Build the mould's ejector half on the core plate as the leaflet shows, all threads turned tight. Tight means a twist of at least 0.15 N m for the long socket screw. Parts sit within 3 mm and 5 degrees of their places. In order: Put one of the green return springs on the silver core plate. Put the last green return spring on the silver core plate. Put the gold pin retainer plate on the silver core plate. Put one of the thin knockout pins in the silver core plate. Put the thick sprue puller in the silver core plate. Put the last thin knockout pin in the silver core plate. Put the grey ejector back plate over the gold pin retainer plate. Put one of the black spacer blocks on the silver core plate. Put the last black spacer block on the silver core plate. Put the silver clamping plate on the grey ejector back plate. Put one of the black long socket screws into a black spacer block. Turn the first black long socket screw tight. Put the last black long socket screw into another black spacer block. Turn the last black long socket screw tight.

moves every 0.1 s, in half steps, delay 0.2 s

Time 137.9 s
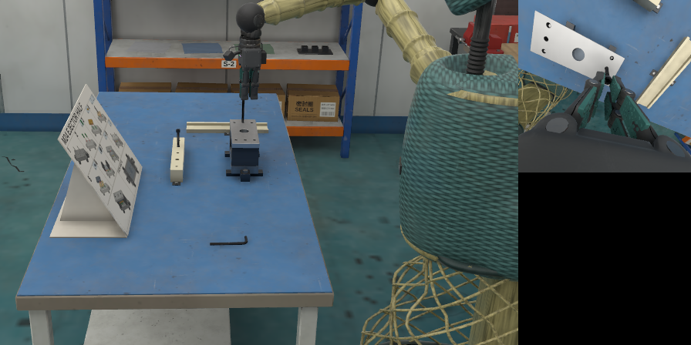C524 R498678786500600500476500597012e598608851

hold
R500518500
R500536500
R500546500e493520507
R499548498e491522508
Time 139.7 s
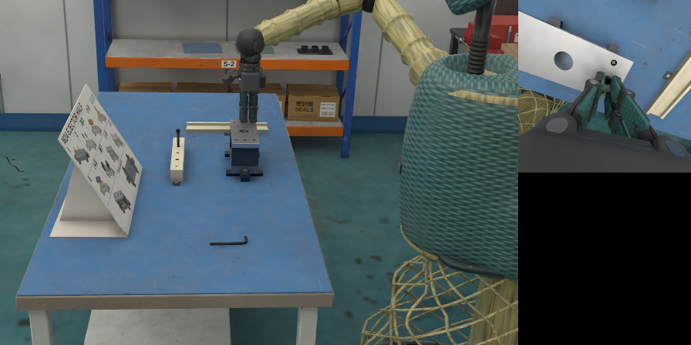C524 R498696786500600500490500600012e594612852

R493502485498600501500e490472480
R491502486500600500500e487470480
R491502489500604500500e485470476
R487502491498604501500e490468476
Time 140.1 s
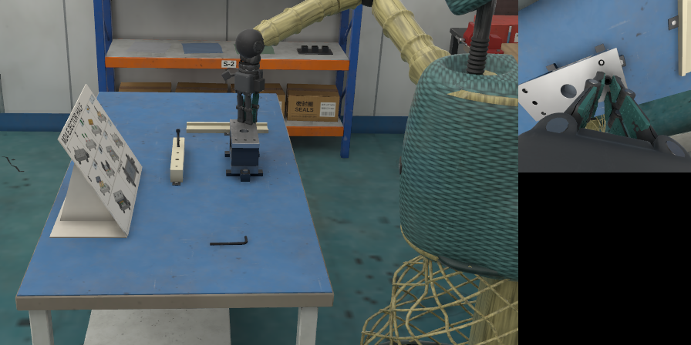C524 R497696783499600500561501579012e593607848

R487502494498604501500e487466472
R486502497500606500500e487464472
R486502500500608500500e488464470
R488502503500608500500e491462468
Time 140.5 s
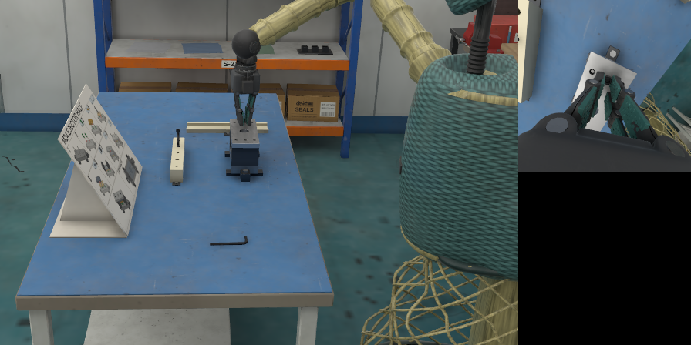C524 R494696782499600500599501512012e590599843

R489502505500608500500e493460467
R491500508500610500500e494458464
R493500511500614500500e494454461
R496500512501614502500e496452455
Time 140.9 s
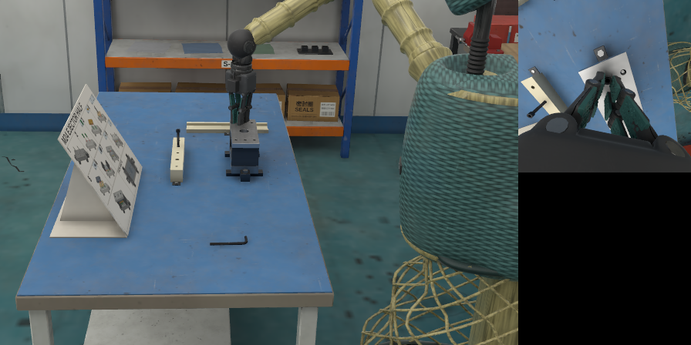C524 R491697782500600500576500435012e588591836

R499500513503614501500e495450451
R503500512502614499500e495450447
R506500513502616499500e495446439
R509500511502614499500e494444435
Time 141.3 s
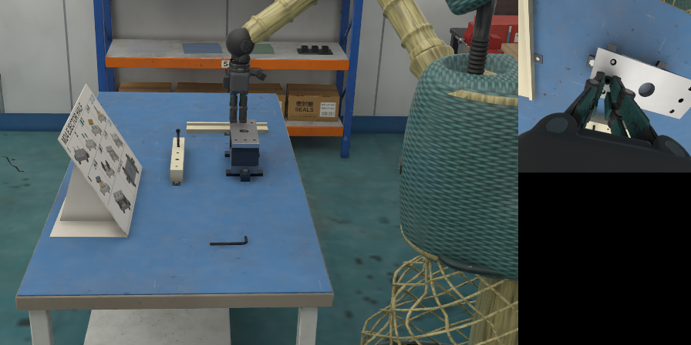C524 R490697785499600499499499400012e587581827

R513500509502612499500e493446429
R514500508502614499500e490446421
R517500504501614497500e488448413
R517500501501614497500e484450406
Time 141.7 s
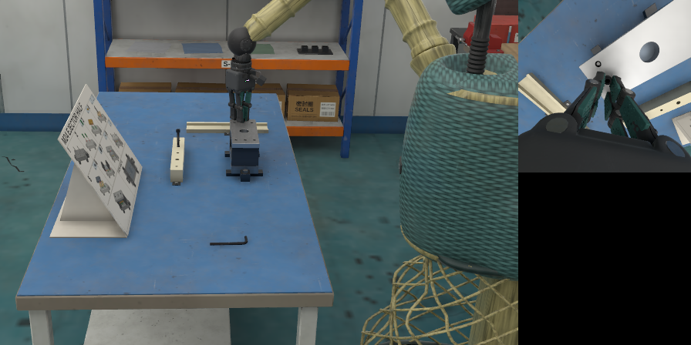C524 R491697788499600499422499438012e586570814

R517500497502614499500e483454402
R516500495502614499500e480460397
R514500491501610497510e476468399
R510500494501574497508
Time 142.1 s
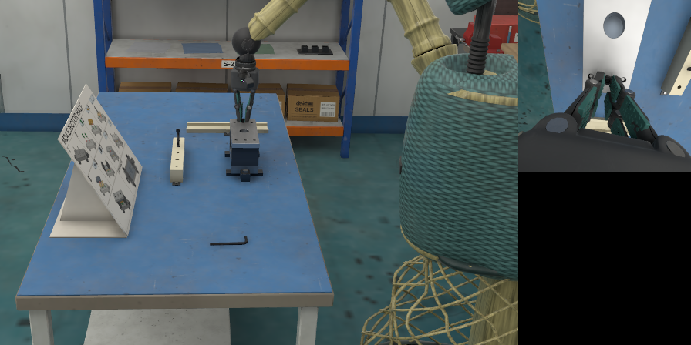C524 R495697789499600499402499521012e584559795

R504498500502528499500
hold
hold
hold
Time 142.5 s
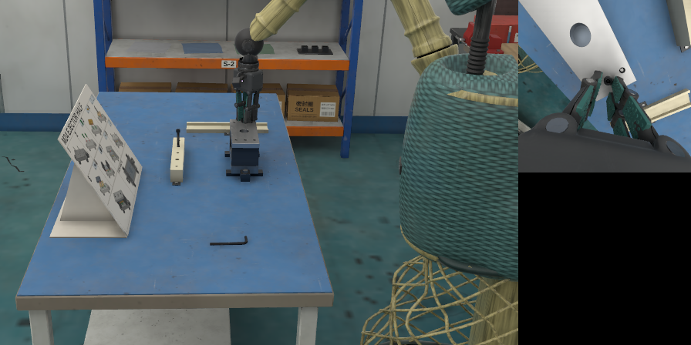C524 R497697788500600500428500569020e581554780

R494498499500450500500
R488496503500402500500e518524585
R485498507500388500500e522536602
R485500502500388500500e518542600
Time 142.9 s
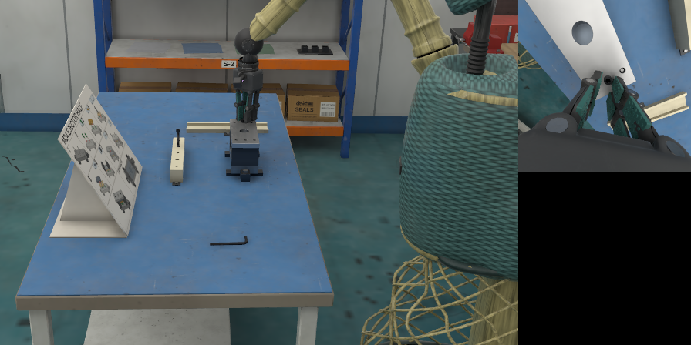C524 R496697788500600500418500557020e582555783

R485500495500388500500e514546593
R487500494500388500500e509550586
R490500495500388500500e509554582
R490500492500388500500e506554574
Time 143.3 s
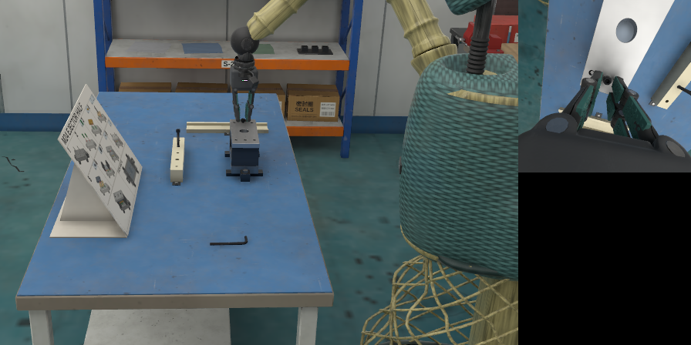C524 R493696789500600500403500475020e586564805

R491500486500386500500e504554566
R493500485500386500500e502554560
R498500485500388500500e501552554
R502500485500388500500e502550548
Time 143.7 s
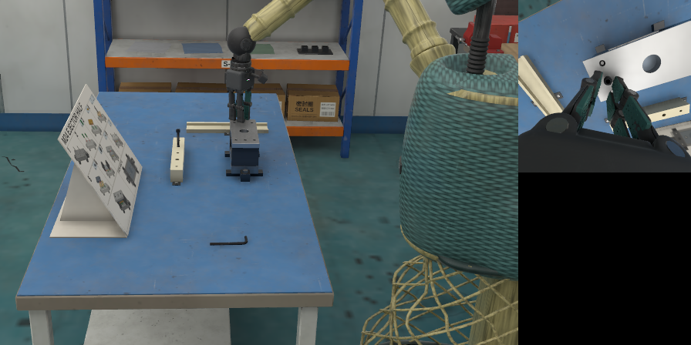C524 R491696787500600500457500410020e587575821

R504500483500386500500e502548544
R504502483500386500500e501548539
R506500487500390500500e504544536
R511500491499392498500e505540535
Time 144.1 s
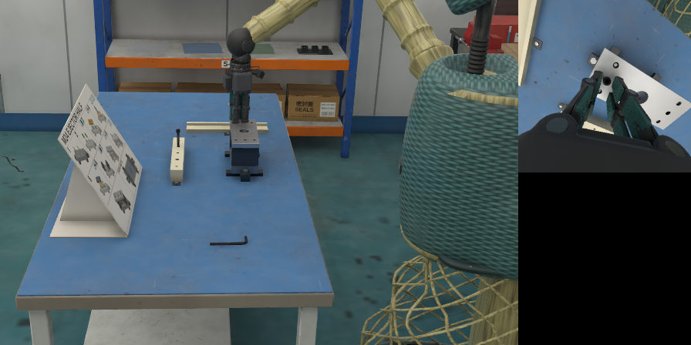C524 R491696784500600500541500409020e588587832

R514500491500392500500e507540533
R515500493500394500500e509538530
R513500499500394500500e510536527
R513500501500396500500e510534527
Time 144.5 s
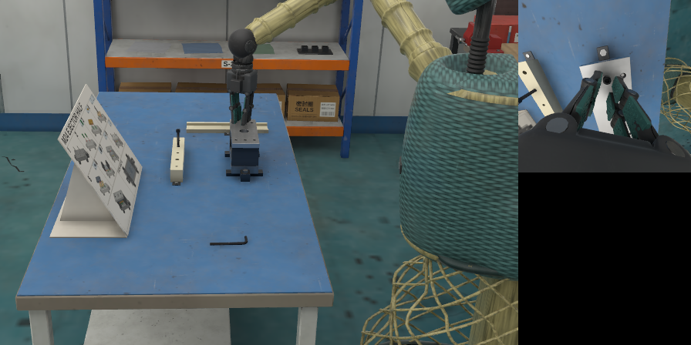C524 R493696782500600500596500471020e589596840

R514500503500398500500e512534526
R510500505500398500500e510534524
R509500506500396500500e509534522
R508502509500398500500e510532520
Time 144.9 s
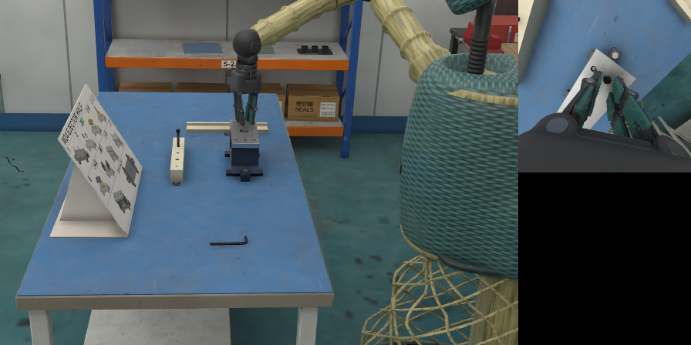C524 R496696782499600500588500548020e591603846

R508502509502410499480e508526516
R503500505500450500500
R500500500500486500500
hold
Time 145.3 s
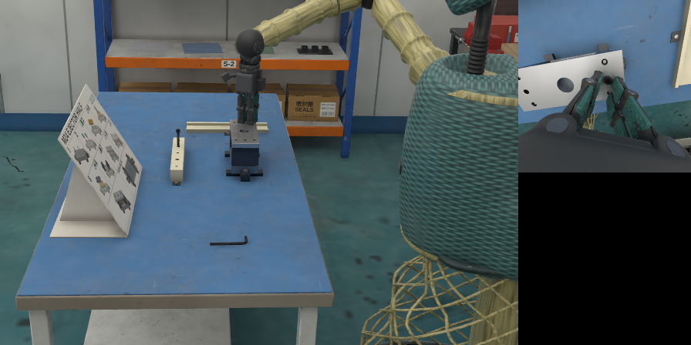C524 R497697784499600500538500593020e593610851

hold
hold
R497500492499544498500
R494500487500588500500e488476481
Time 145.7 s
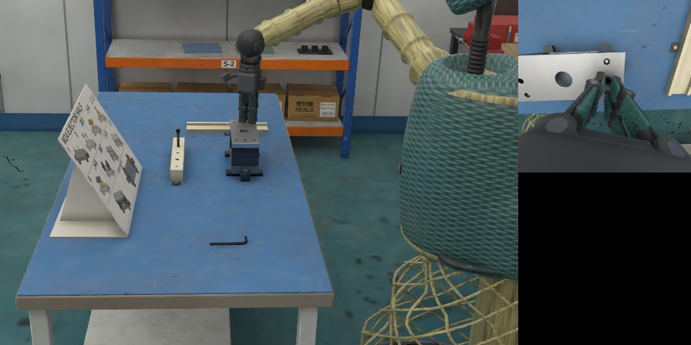C524 R498696785499600500525500597011e594611851

R491502486500602500500e487472480
R489500490500602500500e489470479
R487500491500602500500e488470477
R487500494500604500500e490468476
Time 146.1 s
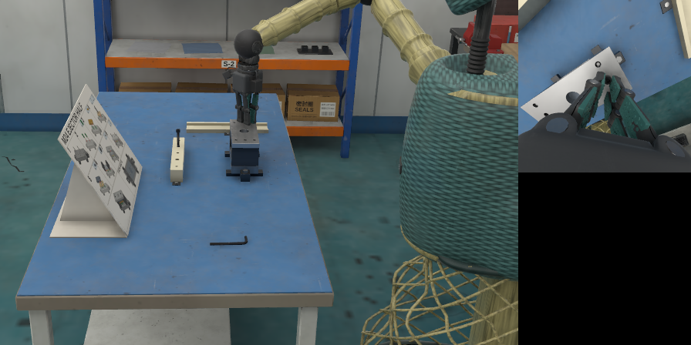C524 R496696782500600500577500564011e592606848

R487500499500606500500e491464475
R488502500501608502500e490464473
R489502505501608502500e494462471
R490502506500608500500e495462470
